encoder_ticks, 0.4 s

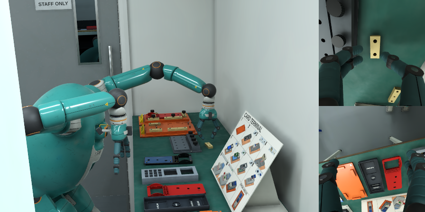R joints 121 120 -79 134 113 -93 -49, 326 -368 171, 0 1 -100, 0 100 1, 126, tips 0 -75 146, 12 74 147, -12 74 147. L joints 129 55 -118 65 -56 71 42, 632 246 58, -4 -1 -100, 96 28 -4, 35, tips 0 27 146, 12 -25 147, -12 -25 146. Torso joints 385. Base. Camera 640 -1674 720, -12 96 -25, 99 12 -4
3426,3413,1151,3569,3339,994,1493,126,0,-75,146,12,74,147,-12,74,147,3515,2668,703,2787,1416,2861,2524,35,0,27,146,12,-25,147,-12,-25,146,385,0,0,2048

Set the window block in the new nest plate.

3426,3414,1151,3569,3339,994,1493,126,0,-75,146,12,74,147,-12,74,147,3501,2658,705,2772,1421,2852,2537,35,0,26,146,12,-25,147,-12,-25,146,385,0,0,2048
